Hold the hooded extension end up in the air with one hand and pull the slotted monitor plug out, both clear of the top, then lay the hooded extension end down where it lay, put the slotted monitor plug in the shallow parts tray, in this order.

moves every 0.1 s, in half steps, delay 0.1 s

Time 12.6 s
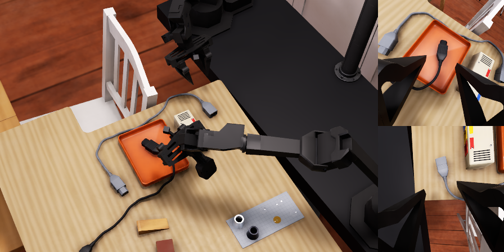C556 R516856533531585457418501443053 L491855474453577544569501572050

hold
hold
hold
hold
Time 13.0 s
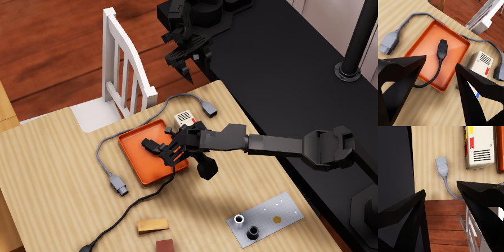C556 R516856533531585457418501443053 L492854474453576544569502572050

hold
hold
hold
hold
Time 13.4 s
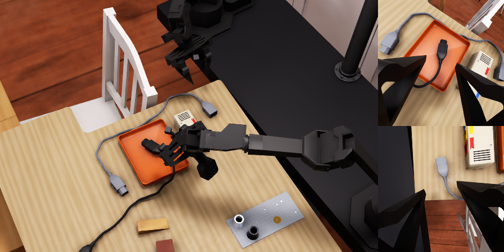C556 R516856533531585457418501443053 L492854474453576544569502572050

hold
hold
hold
hold
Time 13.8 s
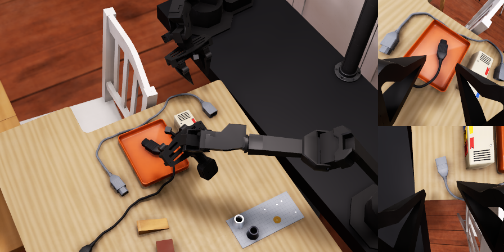C556 R516856533531585457418501443053 L492854474453576544569502572050

done
